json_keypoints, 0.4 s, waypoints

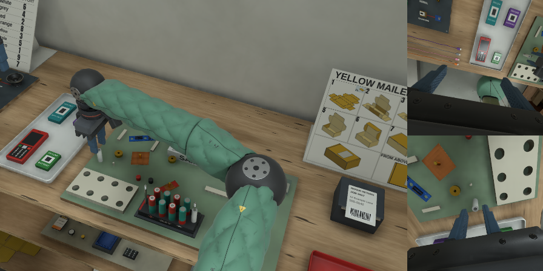R 786 205 881, 0 0 -100, -100 3 0, 30. L 748 477 1113, 0 0 -100, 0 -100 0, 110. Camera 122 -286 1689, 70 19 -69, 33 -94 7
{"right": {"points": [785.7, 205.1, 1001.1, 810.4, 204.5, 881.1, 760.6, 205.9, 881.1]}, "left": {"points": [747.8, 477.1, 1232.5, 747.7, 411.9, 1112.6, 747.6, 541.9, 1112.4]}}

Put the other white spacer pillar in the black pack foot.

{"right": {"points": [785.6, 205.3, 980.0, 810.4, 204.7, 859.9, 760.6, 206.2, 860.0]}, "left": {"points": [748.5, 477.1, 1232.1, 748.3, 411.8, 1112.3, 748.2, 541.8, 1112.0]}}
